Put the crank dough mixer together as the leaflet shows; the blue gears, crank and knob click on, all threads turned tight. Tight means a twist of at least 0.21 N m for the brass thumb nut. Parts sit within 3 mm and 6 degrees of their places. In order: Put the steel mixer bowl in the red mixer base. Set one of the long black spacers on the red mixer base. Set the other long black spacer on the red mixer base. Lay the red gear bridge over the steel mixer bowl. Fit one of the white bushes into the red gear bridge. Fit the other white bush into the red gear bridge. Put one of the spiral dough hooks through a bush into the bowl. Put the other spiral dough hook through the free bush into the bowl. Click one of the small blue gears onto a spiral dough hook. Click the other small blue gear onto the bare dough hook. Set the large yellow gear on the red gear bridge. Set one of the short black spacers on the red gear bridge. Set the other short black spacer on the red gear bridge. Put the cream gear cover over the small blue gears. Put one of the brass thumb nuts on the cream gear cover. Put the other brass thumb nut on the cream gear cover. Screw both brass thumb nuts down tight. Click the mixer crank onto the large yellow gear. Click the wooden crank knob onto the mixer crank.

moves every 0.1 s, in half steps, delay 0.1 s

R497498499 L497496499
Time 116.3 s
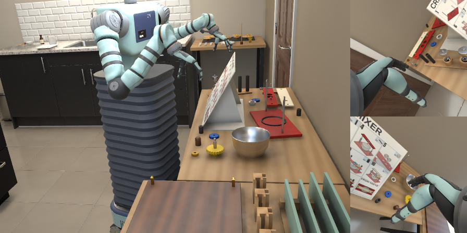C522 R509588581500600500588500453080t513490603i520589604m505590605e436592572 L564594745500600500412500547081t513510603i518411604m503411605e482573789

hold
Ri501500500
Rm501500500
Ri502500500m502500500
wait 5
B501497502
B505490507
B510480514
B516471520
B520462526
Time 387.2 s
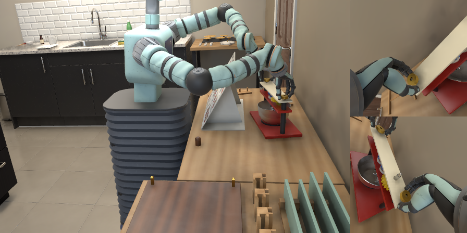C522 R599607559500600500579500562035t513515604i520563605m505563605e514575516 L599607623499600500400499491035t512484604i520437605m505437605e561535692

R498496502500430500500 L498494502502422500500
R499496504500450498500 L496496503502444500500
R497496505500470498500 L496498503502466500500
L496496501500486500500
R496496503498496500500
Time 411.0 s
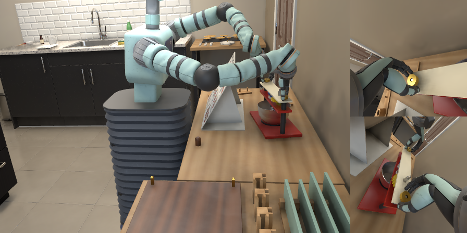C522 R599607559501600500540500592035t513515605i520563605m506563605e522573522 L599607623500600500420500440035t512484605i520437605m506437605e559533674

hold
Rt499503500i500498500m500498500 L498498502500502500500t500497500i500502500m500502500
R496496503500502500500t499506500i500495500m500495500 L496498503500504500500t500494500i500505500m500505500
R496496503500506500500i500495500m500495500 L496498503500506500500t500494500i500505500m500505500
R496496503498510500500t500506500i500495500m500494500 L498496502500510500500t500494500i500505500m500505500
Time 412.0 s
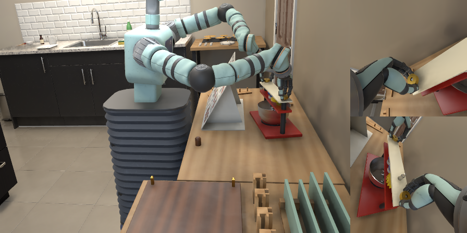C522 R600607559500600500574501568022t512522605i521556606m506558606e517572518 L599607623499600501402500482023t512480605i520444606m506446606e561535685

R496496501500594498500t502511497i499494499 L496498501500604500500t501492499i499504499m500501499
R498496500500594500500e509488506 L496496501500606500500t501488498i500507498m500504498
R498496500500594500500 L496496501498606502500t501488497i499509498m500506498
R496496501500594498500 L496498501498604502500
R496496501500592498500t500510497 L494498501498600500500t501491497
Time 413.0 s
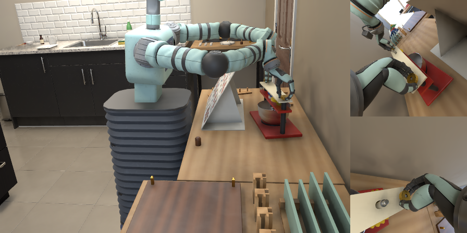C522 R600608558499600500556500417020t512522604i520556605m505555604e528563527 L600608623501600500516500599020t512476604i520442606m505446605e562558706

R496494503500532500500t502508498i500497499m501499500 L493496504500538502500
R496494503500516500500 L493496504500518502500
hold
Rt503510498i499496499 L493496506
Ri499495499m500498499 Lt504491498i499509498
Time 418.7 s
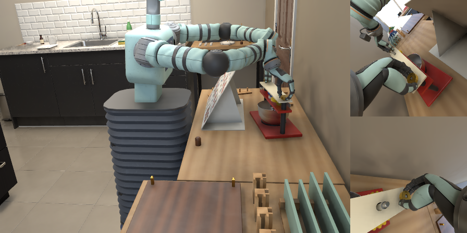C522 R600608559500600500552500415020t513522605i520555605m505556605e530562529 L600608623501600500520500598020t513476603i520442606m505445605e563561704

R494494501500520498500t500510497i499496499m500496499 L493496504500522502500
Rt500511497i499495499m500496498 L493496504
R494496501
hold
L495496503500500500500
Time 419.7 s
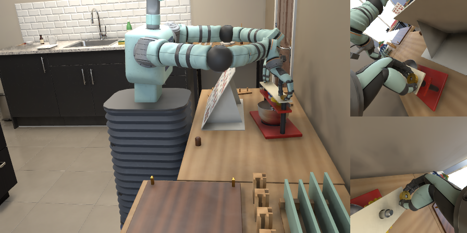C522 R600607559500600499536499407020t513523604i520555606m506556605e533560533 L600608623501600499540500592020t512476603i520443606m505445605e563562699

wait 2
R496496501
R496496501500498500500t500506498i499497499m500497499 L495496503500498502500t502496499i499505499m500503499
R494496501500492500500t500501500i500499500m500499500 L493496504500492502500t500499500i500501500m500501500
R494496501502484500500t500499500i500501500m500501500 L491496506502482502500t500501500i500499500m500499500
R496496501502470500500t500499500i500502500m500502500 L493496506502466502500t500502500i500498500m500498500
R496496501500450500500t499498500i500502500m500503500 L495498503500446502500t500502500i500498500
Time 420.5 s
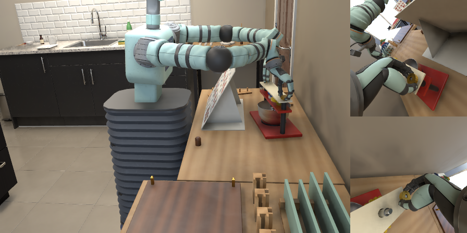C522 R600607559500600499542500409022t514522605i520556606m506557605e532560532 L600607623501600500534500594022t512477604i521442606m506444606e563562701

R496496501500430500500t499498500i500503500m500503500 L494498501500422502500t500503500i500498500m500498500
R496496501502418500500t499494500i500507500m500505500 L496498501500406502500t500505500i500494499m500495499
R498496500502412500500t500495500 L496498501500400502500i499496499m500494499
R498498500500408500500 L496496501500400500500
R498498500500408498500t500499500i500501499 L498496500500400500500t501502501m500498500
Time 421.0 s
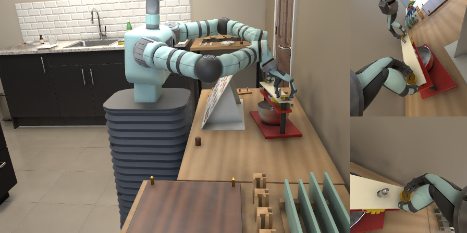C522 R599607559499600500589501454033t513517605i520563606m506562605e521566521 L599608624500600501462499592032t512482604i520437605m506438605e561552711

R498496500502408498500 L498496498498398500500t501502501m500501500
R500496498502406500500 L498498498500396498500e506462438
R500496498502406500500 L500496500502394498500i500501500
R500496500502406500500 L500496502502392498500
R500496502502408500500 L500496502502396498500
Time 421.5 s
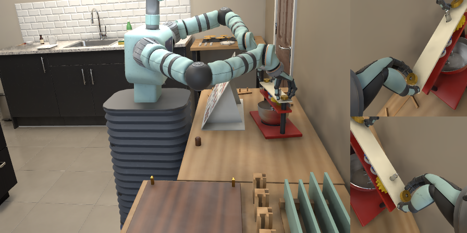C522 R599608559499600499592501539035t513516605i520564605m506563605e514570515 L599608623499600500402499521036t513485605i520436605m506437605e562539698

R498494502502416498500 L498496502502408500500
R498494502502430498500 L496496503502422500500
R497496505500452500500 L496496503502444500500
R497496505498470500500 L496494501502468500500
L496496503500486500500
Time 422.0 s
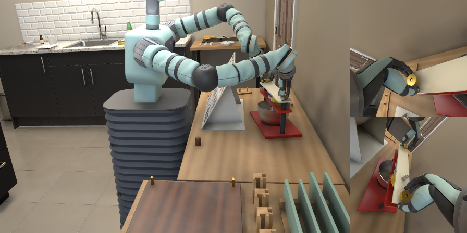C522 R600608558500600501545499589035t513516605i520564605m506563605e521573521 L599608623500600500416500446035t513485605i520437605m506437605e559534677

R496496503500496500500
hold
hold
R498498502498502500500t500504500i500498500m500497500 Lt500496500i500503500m500503500
R498498502498504500500t500505500i500496500m500495500 L498496502500504500500t500494500i500504500m500504500
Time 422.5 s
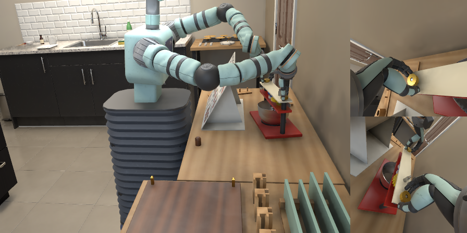C522 R599607559500600501539499592035t513516605i520564605m506563605e522573522 L599608623500600500420500440035t513485605i520437605m506437605e559534675

R498496502500506500500t500505500 L498496502500506500500i500504500m500504500
R496496503500510500500t500505500i500496500m500495500 L498496502500510500500t500495500i500504500m500504500
R496496503500524498500t500504500i500496500m500495500 L496498503500526500500t500500499i500504500m500504500
R498496502500542498500t500504500m499500500 L496498503500546500500i500504500m500504500
R498496502500564500500t500504500i500496501 L498498502500570500500i500504500m500504500
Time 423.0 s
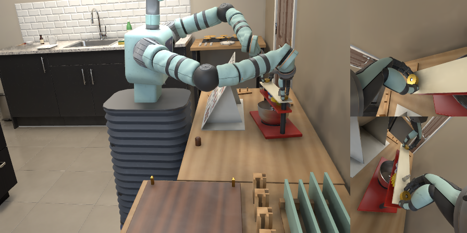C522 R599607559500600500549500587024t513522605i520558605m506558605e520573520 L599608623500600500413500450025t513480605i520443605m506442605e560534678

R496496503500580500500t500501499i499501500m500498499 L498498502500590500500t500501500i500499500m500504500
R496496503500588500500t501505499i499499500m500496499 L496498503498600500500i500501500m499500500e507534596
R496496503500592500500t502509498i499497499m500494499 L496498503498604502500t500496500i500503499m500501499
R498496502500594500500t502511497i499495499m500494498e509490506 L496498503500604502500t500491499i500506499m500503499
R498496500500596498500 L496498501498604500500t501489498i499507498m500505498
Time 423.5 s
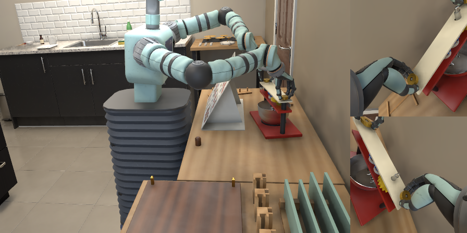C522 R599608559500600499595501531021t512523604i520557605m505558605e514568514 L599608623499600501405499531025t513481604i520442606m505445605e562541700

R498496500500594498500t501510497i499495499m500493498 L496498501498604500500
R498496500500592500500 L496498501498602500500t501493498i499508498
R498496500500594500500 L496498501498602502500
R498496500500594498500t500509498i500496499m500494498 L494498501500604502500
R496496499500586498500t499507498i500497499m500495498 L494498501498596502500t500494499
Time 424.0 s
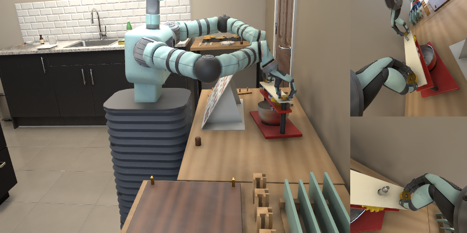C522 R600608559499600500584501446020t514524604i520556605m505557605e523565522 L600608623500600501472499596021t513477604i521442606m505445605e561552710

R496496499500574500500 L492496502498582502500t500495499
R496494499498554500500m499496499 L492496502498560500500
R496494501498534500500 L492498502500538502500
R494494501500516498500t500510498i500499500 L492496502502520502500
Rt500511498i499498500m500496499 L493496504
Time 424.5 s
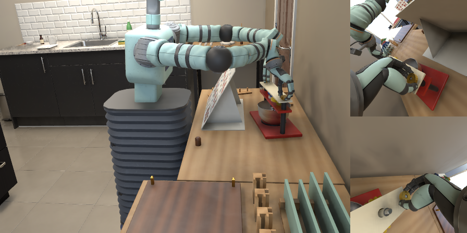C522 R600608559499600500539500408021t513522604i520556605m505556605e532560533 L600608623500600499537501593021t512476604i521442606m505444605e563562700

R496496501500500500500t500512497i499497499m500495498
Ri499496499 Lt502494498
Lm501506498
R496496503 L496496503500500500500
hold
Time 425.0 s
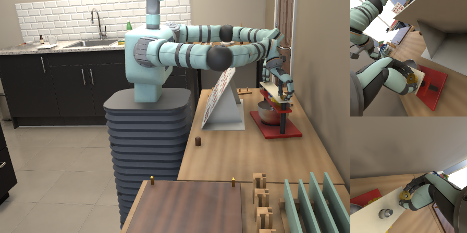C522 R600608559500600499537500407020t513523604i520556605m505556605e533560533 L600608623501600500540500592021t512477603i521443606m505444605e563562699

hold
R496496501
R496496503500500500500 L496496503500500500500
hold
hold
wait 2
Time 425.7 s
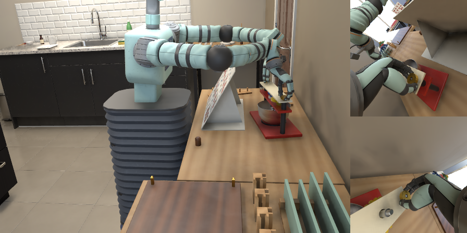C522 R600608559499600499537500407020t513523604i520556605m505557605e533560534 L600608623502600499540500592021t513477603i521443606m506445605e563562699

R496496501500494500500t500505499i500498500m500497499 L495496503502494502500t501497499i499504499m500503499
R496496499500488500500t500499500i500499500m500499500 L493496506503486504500t500499500i500501500m500501500
R496496499500474500500i500501500m500501500 L493496506501472504500t500501500i500499500m500499500
R496496501500458500500t499499500i500502500m500502500 L493498504500454502500t500502500i500498500m500499500
R496496503502438500500t499499500i500503500m500503500 L495498503502428502500t500503500i500498500m500498499
